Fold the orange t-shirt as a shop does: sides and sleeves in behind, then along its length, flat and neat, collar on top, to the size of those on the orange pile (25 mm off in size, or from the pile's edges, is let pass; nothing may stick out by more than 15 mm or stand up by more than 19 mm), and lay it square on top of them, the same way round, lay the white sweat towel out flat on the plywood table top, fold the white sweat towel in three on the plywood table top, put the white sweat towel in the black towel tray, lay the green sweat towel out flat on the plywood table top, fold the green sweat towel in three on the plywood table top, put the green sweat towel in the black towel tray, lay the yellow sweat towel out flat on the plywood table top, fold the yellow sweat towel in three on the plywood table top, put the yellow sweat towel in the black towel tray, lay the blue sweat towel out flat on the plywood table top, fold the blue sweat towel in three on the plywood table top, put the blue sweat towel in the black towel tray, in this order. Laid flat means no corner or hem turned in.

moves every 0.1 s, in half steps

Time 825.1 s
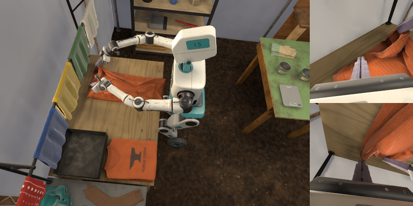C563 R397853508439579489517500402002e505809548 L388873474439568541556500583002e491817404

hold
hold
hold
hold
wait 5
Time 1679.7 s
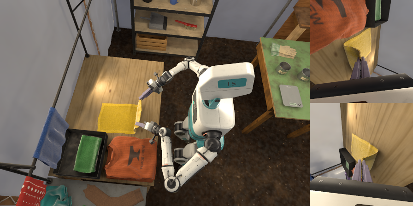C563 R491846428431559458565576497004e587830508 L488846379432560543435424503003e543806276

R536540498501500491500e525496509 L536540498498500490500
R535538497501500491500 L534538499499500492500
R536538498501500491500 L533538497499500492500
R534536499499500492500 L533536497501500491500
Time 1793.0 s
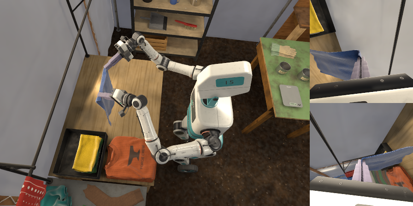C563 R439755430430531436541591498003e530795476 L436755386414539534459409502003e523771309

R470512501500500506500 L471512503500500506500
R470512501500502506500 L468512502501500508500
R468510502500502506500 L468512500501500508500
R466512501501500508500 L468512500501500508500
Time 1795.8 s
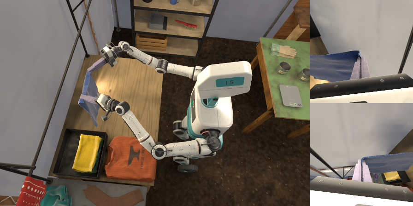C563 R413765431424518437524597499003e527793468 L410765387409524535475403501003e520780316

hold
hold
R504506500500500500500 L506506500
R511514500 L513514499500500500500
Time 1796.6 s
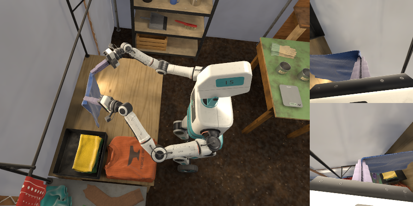C563 R417770431425521438527596499003e529799470 L414770387409525534474404501003e521783313

R517518500499502498500e505530502 L516520498500500496500
R519520499501500497500e508528503 L516522498
R518522501500500496500 L517520500499500498500
R518520501500502496500 L519520499499498496500
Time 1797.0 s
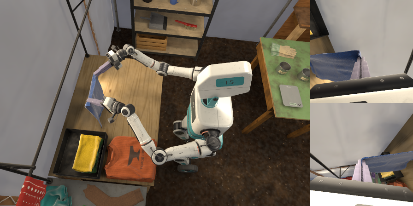C563 R421774431425523438530595499003e530805471 L418774386410528533471404501003e521786310

R520522501 L519522499
R522522500501500497500 L521524498500500496500
R521524498500500496500 L522524500
R522524500 L522522500501500497500
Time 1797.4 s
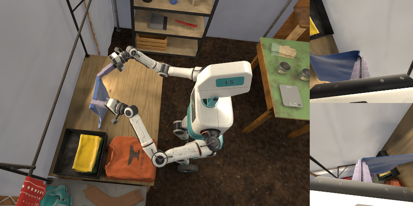C563 R426779431425525439532595499003e533811473 L422779386411530533469405501003e522788308

R522524500499500498500 L523524497499500496500
R523524499500500496500 L523524499499500496500
R526524500 L525526498
R526526500501502497500 L525526497500500496500
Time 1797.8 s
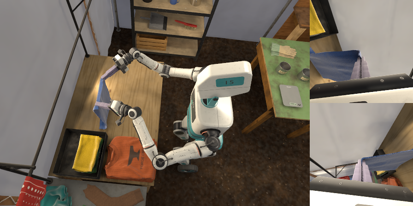C563 R431784431425527440534594499003e536817475 L428785386411532533467406502003e523792305

R526526500500502496500 L525526498
R526526500500500496500 L525526498500500496500
R526526500500500496500 L527526498499498496500
R527526498 L527526498499498496500e506506487
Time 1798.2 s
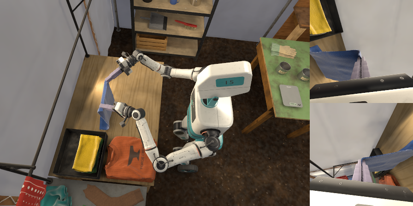C563 R437790431425529440537593499003e540823477 L433790386412535533464407502003e524795302

R528528500500500496500 L528528500500500496500e507506484
R530528499500500496500 L529528497500500494500
R530528499500500496500 L530530499
R530530499500500496500 L530530499500500496500
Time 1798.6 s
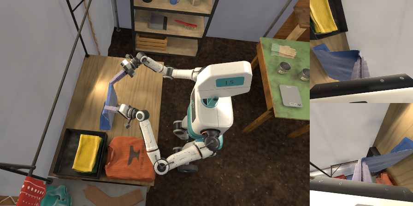C563 R443796430426531441539592499003e545828479 L440797385413537533461408502003e526797299

R530530499500500494500 L529532497500500494500
R530530499500500494500 L529530497500500494500
R530530499500500494500 L530530499500500494500
R530532499500500494500 L530530499500500494500
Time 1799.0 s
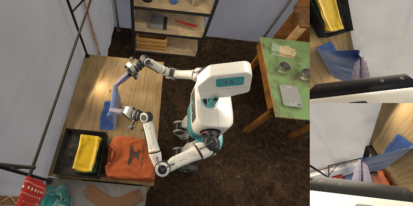C563 R450803430427534441543590498003e550833481 L446803385415541533457410502003e527800296

R530532501 L530532499500500494500
R532530500502500495500 L532532498500500494500
R532530498501502493500 L532530500498500494500e505506491
R532532498501502493500 L532532498498498494500e505506491
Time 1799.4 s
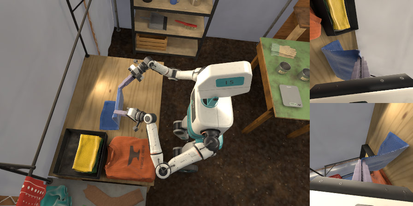C563 R456810430428537442546589498003e555838483 L453810385416544532454411502003e529803294

R530532501500500494500 L532532498500498494500e507512491
R532532500500500494500 L532534498500500494500e508514493
R532532498500500494500 L532532498500500494500e508514493
R532532498500500494500e527520498 L532532498500500494500e508512493
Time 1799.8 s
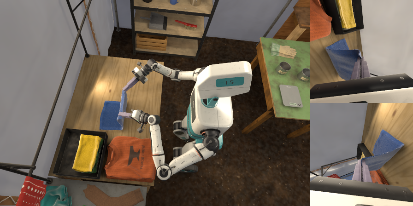C563 R463817430429539442550587498003e562842484 L460817384418547532451413502003e531806293

R532532500500500494500 L532532498500500494500e508510493
R532532500501500493500 L532532498500500494500
R532532500 L532532500500500494500
R532532498500500496500 L532532500500500494500
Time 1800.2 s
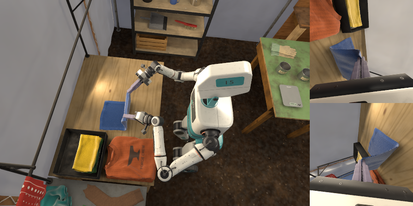C563 R471824429430542442553585498003e569846484 L467824384420551532447415502003e533809291

R532532498500500494500 L532534498500500494500
R532532498501500493500 L532532498500500494500
R532532498501500493500 L532532498500500494500
R530532501500502494500 L530532499500498494500e505508496
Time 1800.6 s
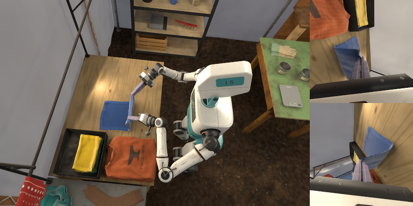C563 R477830429432545442556583498003e576849485 L474831384422554532444417502003e535813290

R530532501500502494500 L530532499500500494500e506510498
R530532499500500494500 L530532499499500492500e511524500
R530532499501500493500 L530532499499500492500e515536505
R530532499501500493500 L530532499499500492500
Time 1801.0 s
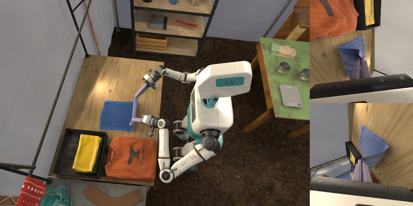C563 R484837429434548443560580498003e583852485 L480838384425558532439420503003e537818290

R528532500501500491500 L530532499500500494500
R528530500501500491500 L527530498500498494500
R528532500501500491500 L527530498499498492500
R528532500500502494500 L528530500499500492500
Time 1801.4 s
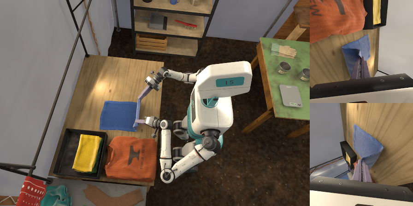C563 R490844429436552443564577498003e590853486 L487844383428562531436423502003e539821290

R528530500500502494500 L528532500499500492500e515526500
R528528500501500491500 L527530498500500494500e522534502
R525528498501500491500 L527530498500500494500e520528501
R525530498501500493500 L525528498500500494500
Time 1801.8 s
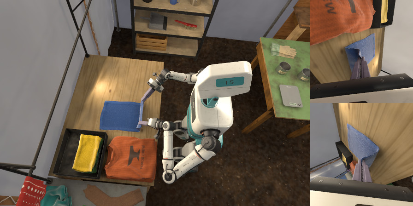C563 R496851428439555443568573498003e596854485 L492851383431565531432426503003e543827290

R525528498500500494500 L525528498499500492500
R526526500500500494500 L525528498499500492500
R526526500501500493500 L525528498500500494500
R523526499501502493500 L525526498500500494500
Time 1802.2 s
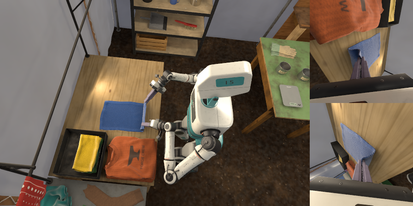C563 R501856428441558444571570498003e603855485 L498857383434568531429430503003e546830290

R523526499501502493500 L523526499500500494500e505504496
R523526499500500494500 L523524497500500494500e500494494
R523524499500500494500 L523522499500500494500e496490495
R522522500501500493500 L523522499500500494500e499494496
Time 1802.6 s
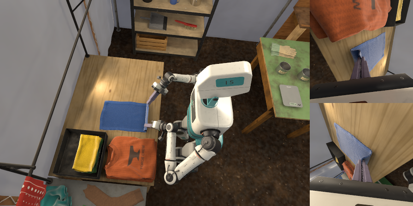C563 R506862428443560444574567497003e608855485 L503862383437571531426433503003e546830288

R522522500501500493500 L522522500499500492500e504506500
R523522499501500491500 L521522498499500492500e512514502
R522520500501502491500 L521520498499500492500e514518503
R522520500501502491500 L522520500499500492500e515518505
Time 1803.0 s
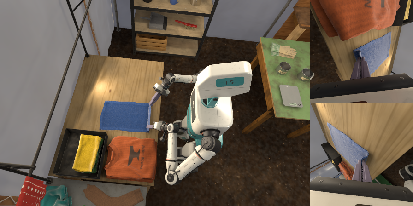C563 R511866428447564445578563497003e612854485 L508867382441575530423437503003e548832289

R520520501501502491500 L522518500499498492500
R520518501501500493500 L519518499499498492500
R519518499501500493500 L519518499499500492500
R517516500501500493500 L519518499500500494500e515516500
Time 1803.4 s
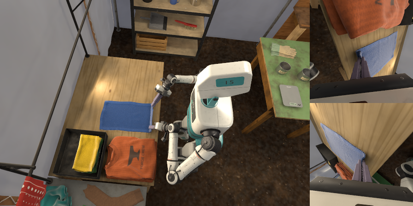C563 R515870428450567445581559497003e616854484 L512871382445578529419441503003e550835289

R517516500501500493500 L516516498500500494500e520522501
R517514500500500494500 L514514498500500494500e518518501
R511508500
hold
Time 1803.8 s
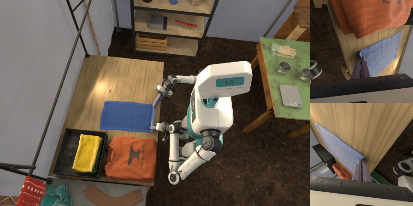C563 R518872427452568445583556497003e618853484 L514873382447579530418443503003e554838290

L502502499
hold
R501500502501502497500
R504500500 L506502500499500496500
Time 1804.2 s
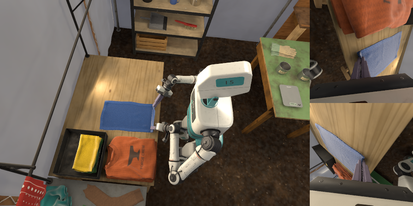C563 R518872428452569446583556497003e618853484 L515873382447580529417444503003e554838290

R511500500503504497500 L513500499498500494500
R517502500502506495500 L517498500497502493500
R520502501502506495500 L519498499496502491500
R515500500 L519500499496502491500
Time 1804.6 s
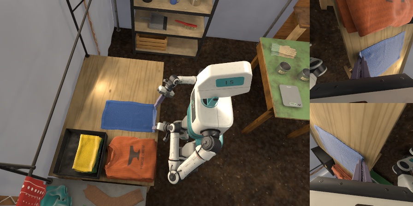C563 R522872427452571448584554495003e620853483 L518873382452583528414448506003e553838291

R513500501501504497500 L515500500
R509500501 L508500499499500496500
R503500501501502497500 L504500499
R500502500
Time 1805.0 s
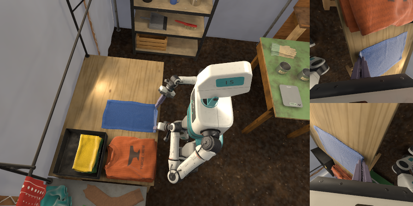C563 R523872427452571450585553493003e622853483 L520873382454584528413450506003e553839292

hold
hold
R500496500501500497519 L500496500499500498519
R502494499 L498494501
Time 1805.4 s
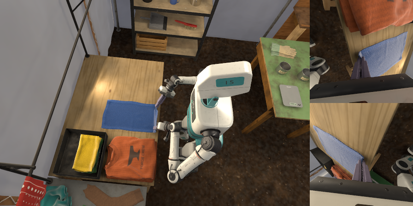C563 R523872427452572450585552494005e621853483 L520872382454584528413451506003e552838292

R502496499501500497500 L498494501
L500498500
hold
hold
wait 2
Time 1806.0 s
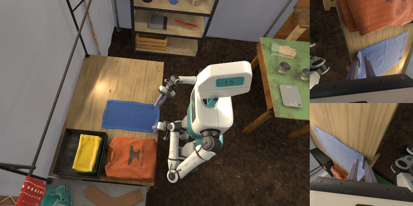C563 R523872427453573450586551494022e620853483 L520872382454585527413451506022e552838292

R504494499503502497504 L504494500498500494504
R506488500507504491510 L508490499496498489510
R509484501509506485500 L510486498497498486500
R509484501510506483500 L510484498496498484506
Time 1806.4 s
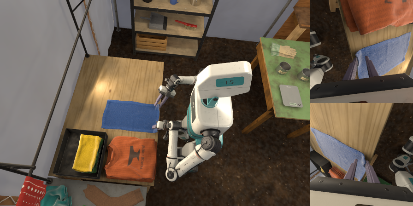C563 R524870427456578455588546494032e614855483 L521870382460588525410457507032e549838295

R506482500512506482500 L511482500493498483500
R506482500514506481504e410498513 L508482499491498482500
R507482501515506479500e401486523 L508482499491498482500
R506484504517506478500e401478521 L507484497491498484503
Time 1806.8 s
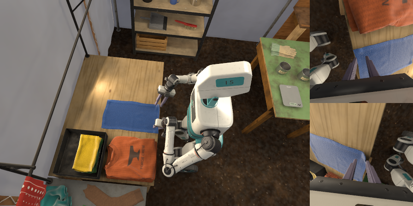C563 R526865427467588467594532493036e596854486 L524866382473594519405471507037e544836301

R503486503516504481500e408474513 L506486498490498485500
R503488503515504483500e418472511 L503488497490498487500
R503490501511504485500e430470513 L502490499493498488500
R501492502510504487503e444468516 L502490499496498489500
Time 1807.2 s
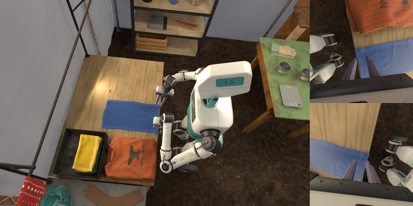C563 R527863428477595477597521493036e578848489 L524863381482598513402481507037e540835307

R501496502505502491500e468478513
L500498500
hold
hold
R500500500
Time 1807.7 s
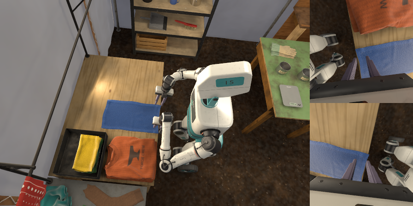C563 R527862428480596479598519493039e574845490 L524862381484598512402483507037e539834308

hold
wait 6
R483492496503500503497e480486504 L484494504497500503500
R467486494507502508500e459472506 L467486509497498508496
R456484492508502510500e448466506 L458484513496498510500
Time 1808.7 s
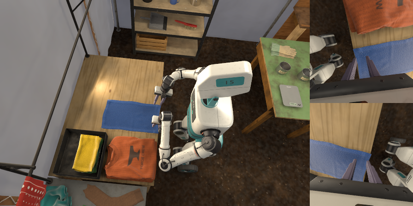C563 R523861427477596482597522493038e569843491 L521861382481598511402480507037e537832310

R451482492508502510492e448464504 L455484512494498511493
R448480493508502510500e448458504 L451482513494500513500
R445482492509504511496e450454503 L447482513495498515490
R439484492510504513500e457464494 L442484511495498515500
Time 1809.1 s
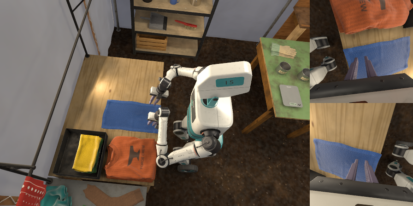C563 R512857426470595489595529493026e558834491 L510857385472596506404472507026e533828314

R436486496510502513496 L437486510495498515496
R432492497510502513500 L434492507496498517500
R429496501506502515497 L429496507499500518497
R425500502504500516500 L426500504500500517500
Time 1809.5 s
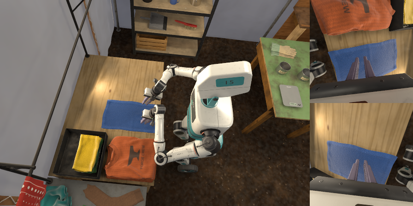C563 R497855425461592496592539493019e551830488 L496856386461592503408461507019e530823316

R422500504502500516496 L422500504500500517496
R419500503500500517500 L419502503502500516500
R417502503501500519496 L417502503502500516496
R417504503501500519500 L417502503503500518500
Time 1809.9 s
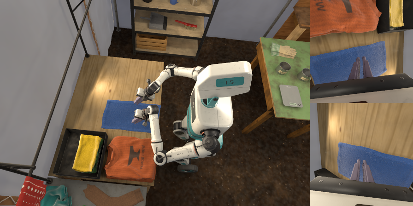C563 R480856426450586498586550494011e549829486 L478856387451587503413451506010e529821316

R417502503500500517500 L418502505503500518500
R417502503500500517500 L417504503500500517500
R417504503501500519496 L418506505500502517496
R422506504500500517500 L422506504502502516500e495492504
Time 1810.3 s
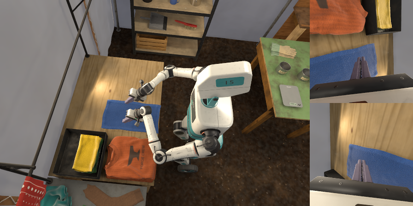C563 R462857427440580499580560494003e547828483 L460857388440580503420440506003e528820317

R424508503500498515495 L425508502502500516495e494492507
R426512504500498515500 L426512504503500514500
R431518504501500513500 L429520505503500512500
R434524501500500511500e487496479 L432522504503500512500
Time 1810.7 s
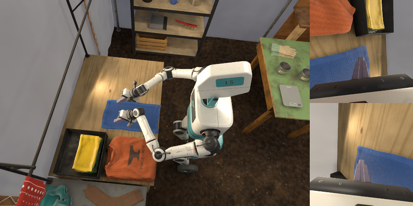C563 R446859427432573499573568495000e544828479 L444860388432574504427432506000e527819321

R436526502500500511500 L439526503502500510500
R442528502500500511500 L446530505502502510500
R451530502499500509500 L452532504501502508500
R460532501499500507500 L460532503500500506500
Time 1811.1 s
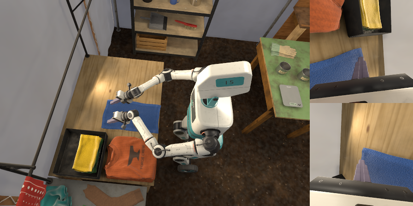C563 R433865428427568499568573496000e542828474 L431866389428569505431427506000e527819326

R466532501500500504500 L465532503
R476534499 L475534502501500504500
R485532500 L486532502
R494522500 L496522500
